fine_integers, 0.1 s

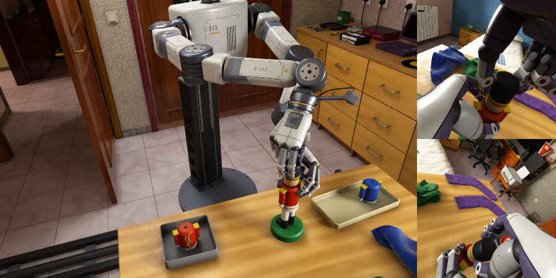R 744 -215 224, 0 0 -100, 37 -93 0, 41, tips 15 18 124, 24 74 125, 6 75 125, -10 42 58, -22 41 53. L 741 -211 153, 25 -75 -61, -95 -32 0, 41, tips 15 -18 124, 25 -73 125, 6 -73 125, -10 -43 56, -22 -41 51. Base. Camera 1168 -683 697, -74 41 -53, 52 85 -7
74350,-21549,22405,-30859,-5850,-18,4115,1521,1800,12431,2388,7372,12509,573,7458,12497,-990,4173,5805,-2220,4101,5272,74095,-21077,15337,19787,-14199,9718,4081,1513,-1759,12444,2453,-7346,12521,598,-7334,12498,-971,-4306,5617,-2161,-4142,5133,0,0,0

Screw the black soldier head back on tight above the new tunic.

74320,-21681,22313,-28760,-12608,-29,4528,1531,1610,12432,2392,7672,12509,571,7625,12500,-994,4172,5957,-2157,4003,5429,74121,-21069,14997,19865,-14211,9702,2627,1563,-4680,11724,2159,-5847,12221,582,-5875,12088,-981,-4330,5604,-2105,-4095,5171,0,-3,3
